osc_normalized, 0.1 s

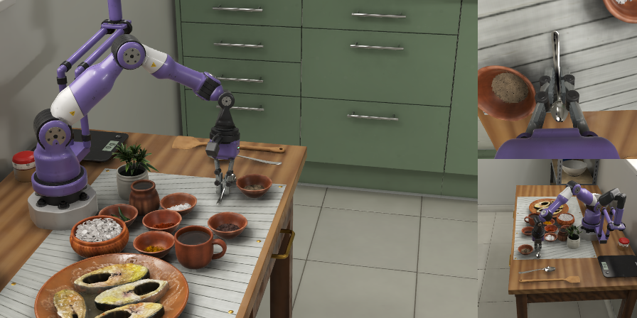R 330 155 18, 0 -21 -98, -100 0 0, 6. Camera 759 -1413 897, -22 87 -44, 97 23 -2

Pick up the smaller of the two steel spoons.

[-0.009, -0.002, 0.078, 0.000, 0.000, 0.000, 1.00]
